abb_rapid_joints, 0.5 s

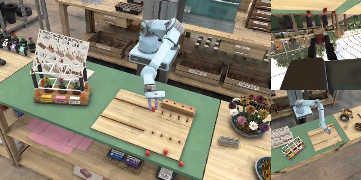R joints -45 62 -45 85 112 42 70, 752 275 164, 69 40 -61, -49 87 1, 21. Torso joints 572. Base. Camera 1703 525 1064, -73 -27 -63, -39 92 5
MoveAbsJ [-44.8,62.3,-45.1,84.5,112.1,41.8,69.5], vmax, fine, tool0;
g_MoveTo 20.6;
Set_torso [571.9];
Set_base [0.0,0.0,0.0];

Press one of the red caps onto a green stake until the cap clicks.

MoveAbsJ [-41.2,57.2,-49.3,91.3,113.6,36.8,75.3], vmax, fine, tool0;
g_MoveTo 0.0;
Set_torso [570.8];
Set_base [0.0,-0.2,0.0];
